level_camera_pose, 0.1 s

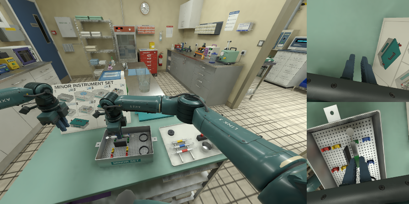R -170 433 337, 0 100 0, -10 0 99, 9. L -446 394 357, 0 100 1, -11 -1 99, 16. Base. Camera 517, 0 56 83, 100 0 0
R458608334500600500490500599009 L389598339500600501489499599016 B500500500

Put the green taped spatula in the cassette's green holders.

R458612335500600500490500599000
